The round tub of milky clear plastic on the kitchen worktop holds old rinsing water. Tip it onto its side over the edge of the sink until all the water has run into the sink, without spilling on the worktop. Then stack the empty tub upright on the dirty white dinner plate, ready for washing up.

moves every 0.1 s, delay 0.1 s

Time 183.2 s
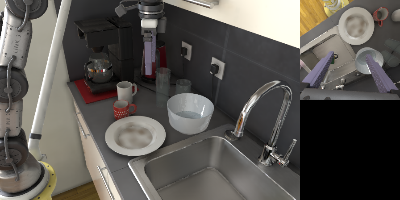C532 R498578417500600500513500599080e435523381

hold
R500503500500502500500
R499509499501505500500
R499519498501511499500
R500530499502517499491
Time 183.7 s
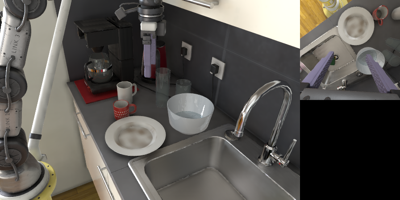C532 R498581417500600501519499598080e435523381

R501538502503523499500
R503543505503529499483
R505543510503531499500
R508540515504531498474
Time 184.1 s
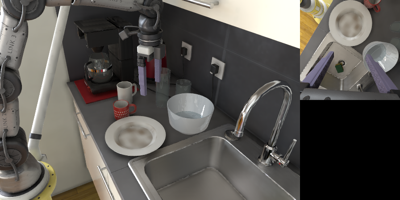C532 R499601419503600504559495581080e435524381

R511536520504532498500
R513533524504532498476
R516529529504532498500
R518525532504532498500
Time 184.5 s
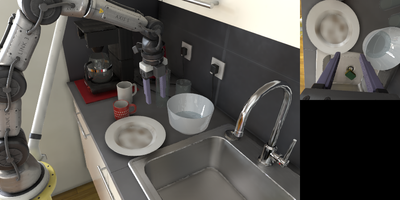C532 R505615429509599507589489544048e442528387

R517521531504529499500
R515516528503524499500
R512510521502518499500
R508506514502512499500
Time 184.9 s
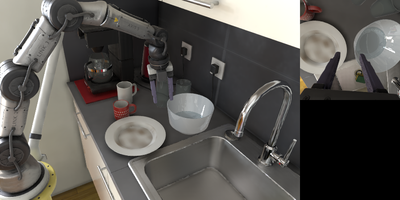C532 R511623441513599507599487508048e449535396

R505503507501506499500
hold
R500500501
hold
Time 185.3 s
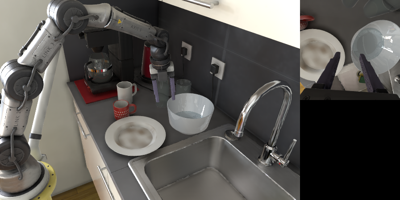C532 R513624443514599507599486502048e450536397

hold
R501503500
R502508501500500500495
R504516502
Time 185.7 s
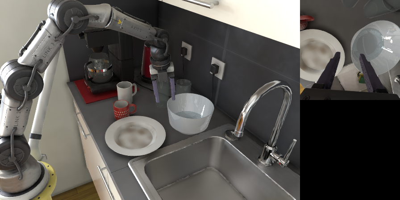C532 R513625444514599507599486503048e450536397

R506524503500500500483
R506529503
R505530503500500500492
R505528502
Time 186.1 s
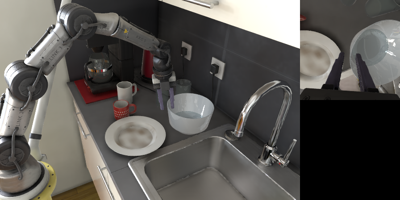C532 R515636445514599507599486503022e454540400

R504524502
R503517502
R502511501
R501506500
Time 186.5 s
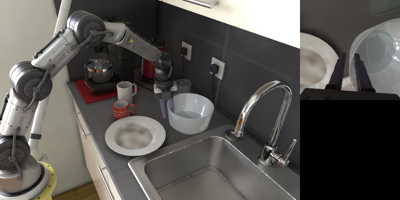C532 R517645446514599507599486503021e458546403

hold
hold
R500500500500500500479
hold
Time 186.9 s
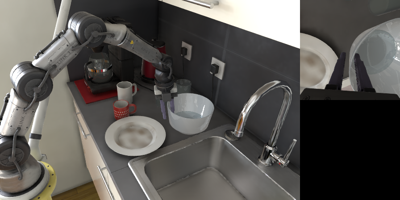C532 R517646446514599507599486503021e458546404

hold
R499500500
hold
R499498500
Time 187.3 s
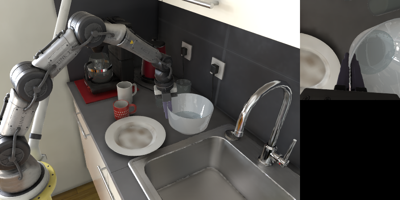C532 R517646446515599507599485503003e458546404

R500495500
R500490500
R502484499
R503478499
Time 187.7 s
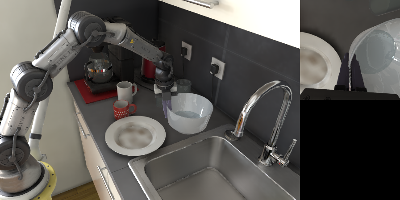C532 R516644445512599507599488503003e458546403

R503476497501500497500
R503480495
R502486495
R501493497
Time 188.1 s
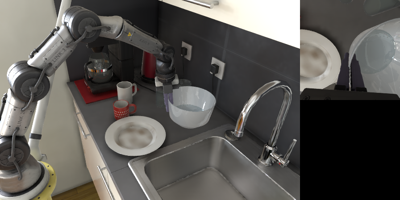C532 R517636444513599508599487502003e456542401

hold
R501498500500500498500
hold
hold
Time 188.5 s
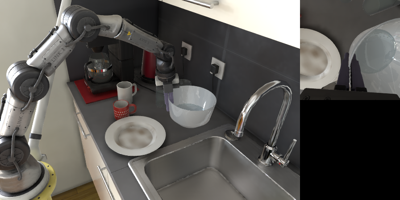C532 R518635443513599508599486502003e456541400

R502498499500501498500
R504497496500503498500
R509497491500507498500
R514497486501511498500
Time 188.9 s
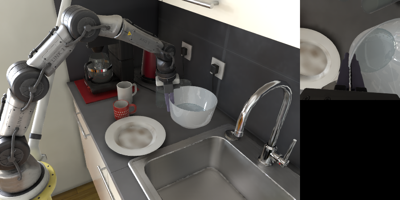C532 R519635442514599507599486499003e456541400

R518497482503513499500
R520495480506514499500
R518493482509513499500
R514490488513511499500
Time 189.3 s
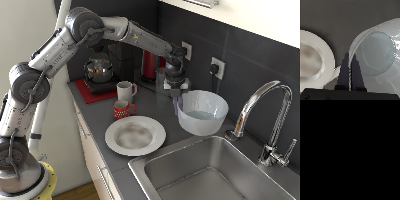C532 R526634434515598511597488478003e459542396

R511488493515507500500
R508486495515505500500
R505487497516503500500
R503487498517502499500
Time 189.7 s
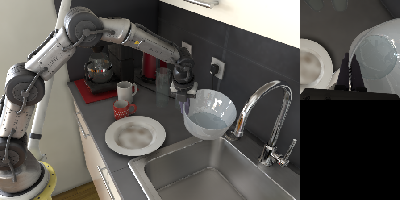C532 R531629432514593533594497467003e460540387

R501489498517501499500
R501488498517501499500
R500490497516501499500
R500490496516500499500
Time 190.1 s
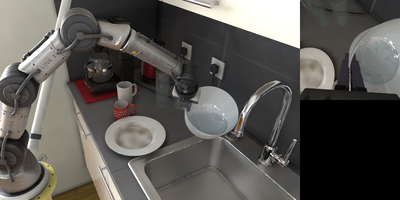C532 R531624431514579560594509467003e461539378

R501492495515500499500
R501494494514500499500
R500495494513500499500
R500495493513501500500
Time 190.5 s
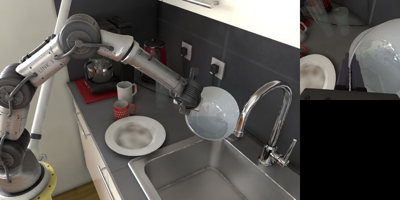C532 R531622429513565575594516470003e462541374

R500496492512501500500
R501497492512500499500
R501498492513500499500
R501497490513500499500
